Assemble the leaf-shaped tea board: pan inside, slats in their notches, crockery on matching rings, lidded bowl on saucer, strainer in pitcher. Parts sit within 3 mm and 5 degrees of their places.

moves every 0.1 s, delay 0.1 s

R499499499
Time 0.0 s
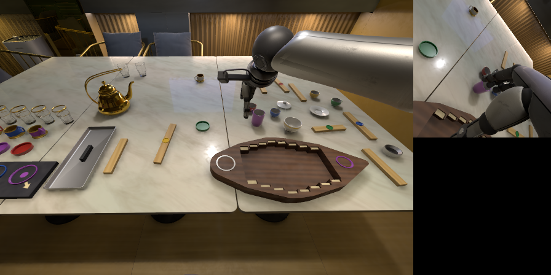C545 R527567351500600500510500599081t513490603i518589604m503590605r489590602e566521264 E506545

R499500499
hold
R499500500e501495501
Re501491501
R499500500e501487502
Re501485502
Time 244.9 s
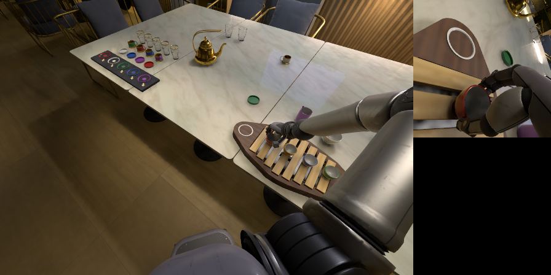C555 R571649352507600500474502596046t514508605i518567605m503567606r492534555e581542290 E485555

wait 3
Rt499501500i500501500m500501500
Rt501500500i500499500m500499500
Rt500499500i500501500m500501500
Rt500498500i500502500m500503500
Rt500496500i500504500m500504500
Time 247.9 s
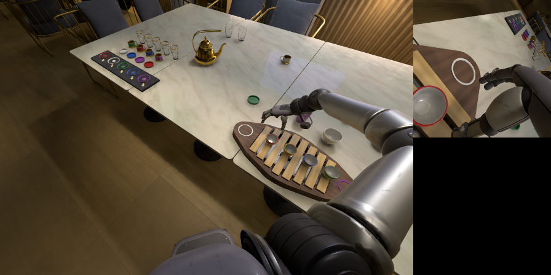C555 R571636363501600500414500551073t513496605i520582605m505582606r492534555e592563286 E485555

hold
hold
hold
hold
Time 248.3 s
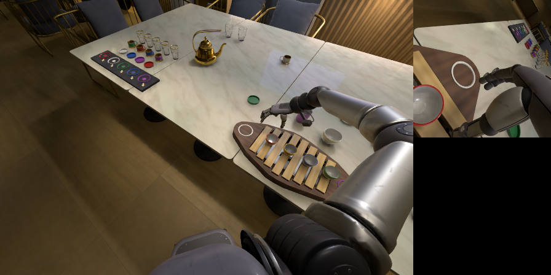C555 R570636364500600500411500546073t513496605i520582605m505582606r492534555e590564288 E485555

B502497499
B507489497
B514478494
B521467490
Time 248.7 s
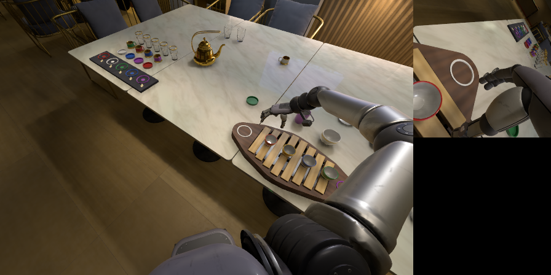C555 R571636365500600501411500546073t513496605i520582605m505582606r492534555e591564288 E485555

B526458488
B530452486
B532448485
B533447484
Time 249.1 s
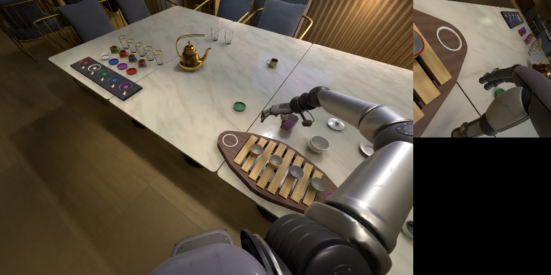C555 R570636364500600500411500546073t513496605i520582605m505582606r492534555e588564286 E485555

B531449485
B528455487
B524462489
B518472491
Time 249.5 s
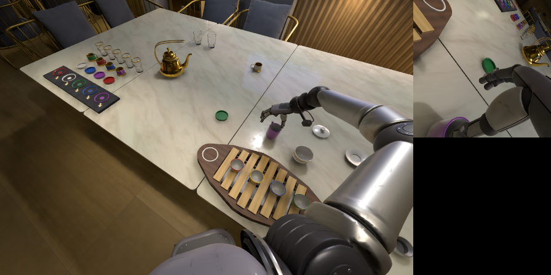C555 R570637364500600500411500546073t513496605i520582605m505582606r492534555e588563286 E485555

B511483495
B504493498
hold
hold
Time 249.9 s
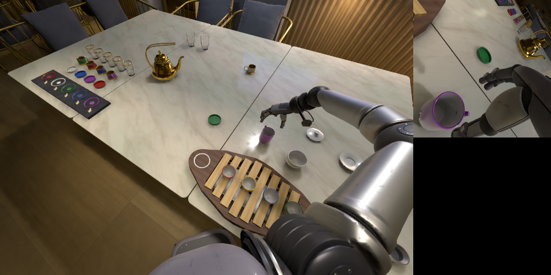C555 R570636364500600500411500546073t513496605i520582605m505582606r492534555e590563287 E485555

hold
hold
hold
hold
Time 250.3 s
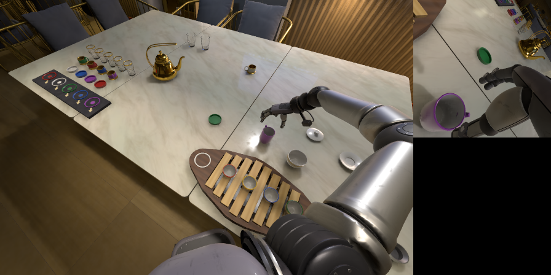C555 R570636364500600500411500546073t513496605i520582605m505582606r492534555e590564288 E485555

hold
R500507497
R501515495500501500500
R502521494
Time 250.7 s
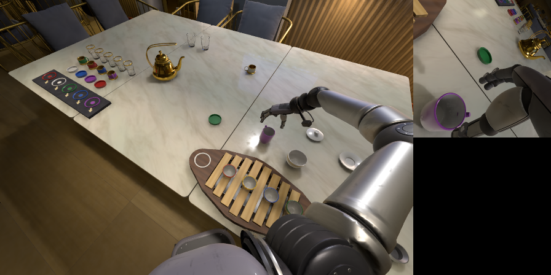C555 R570637364500600500411500546073t513496605i520582605m505582606r492534555e591564288 E485555

R501521495
R500515497
R500508499
hold
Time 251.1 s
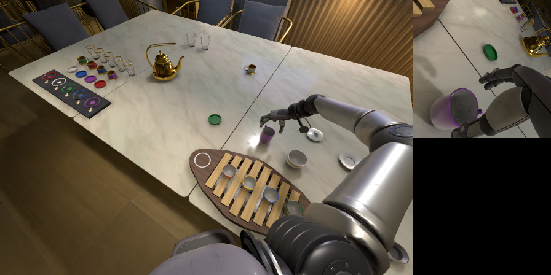C555 R571644363500600500411500546073t513496605i520582605m505582606r492534555e590566288 E485555

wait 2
R499499499
R499501499
R499509499
R499518499
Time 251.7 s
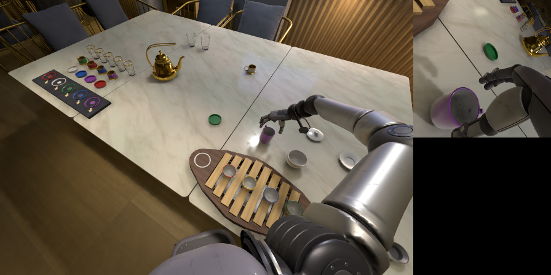C555 R571644363500600500411500546073t513496605i520582605m505582606r492534555e590566289 E485555

R499523499
R499523499
R499516500
R499509499
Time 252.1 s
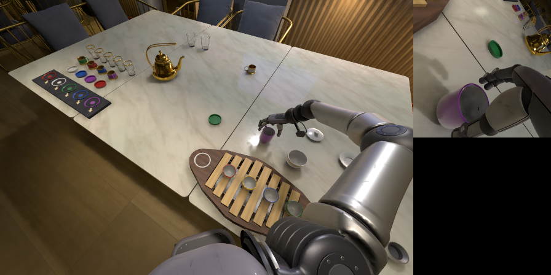C555 R571650363500600500411500546073t513496605i520582605m505582606r492534555e589569291 E485555

hold
hold
hold
hold
hold
